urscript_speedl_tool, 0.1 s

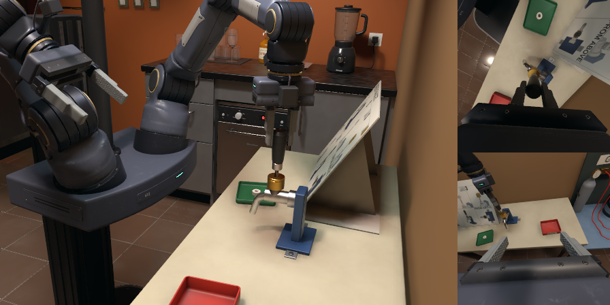R -210 185 681, 78 58 -23, -31 3 -95, 110. L 109 270 781, 0 100 0, 99 0 14, 30. Base. Camera 491, 1 36 93, 100 -3 0

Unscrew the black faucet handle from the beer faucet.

speedl(in_tool([0.000, 0.000, 0.000, 0.00, 0.00, 0.00]), a=5) # right
rq_move(0) # right
speedl(in_tool([0.000, -0.001, 0.000, -0.05, -0.02, -2.09]), a=5) # left
rq_move(208) # left
set_base([0.000, 0.000, 0.00])
